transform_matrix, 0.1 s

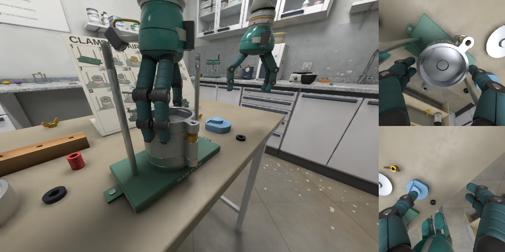R 435 -419 127, 1 0 -100, -51 -86 0, 95, tips 0 -57 145, 12 56 147, -12 56 147. L 382 -129 99, 1 0 -100, 76 -65 1, 104, tips 0 61 145, 12 -59 147, -12 -60 147. Base. Head -32 24. Camera 184 -48 175, 78 -48 -41, -52 -85 0
right matrix: 0.859 -0.513 0.006 0.435 -0.513 -0.859 0.002 -0.419 0.004 -0.005 -1.000 0.127; gripper: 0.095; thumb: 0.000 -0.057 0.145; index: 0.012 0.056 0.147; middle: -0.012 0.056 0.147
left matrix: 0.652 0.758 0.007 0.382 0.758 -0.652 -0.002 -0.129 0.003 0.006 -1.000 0.099; gripper: 0.104; thumb: 0.000 0.061 0.145; index: 0.012 -0.059 0.147; middle: -0.012 -0.060 0.147
base: 0.000 0.000 0.000
head: -0.552 0.422

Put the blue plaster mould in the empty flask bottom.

right gripper: 0.096; index: 0.012 0.056 0.146
left matrix: 0.650 0.760 0.007 0.382 0.760 -0.650 -0.002 -0.129 0.003 0.006 -1.000 0.101; thumb: 0.000 0.062 0.145; index: 0.012 -0.060 0.147
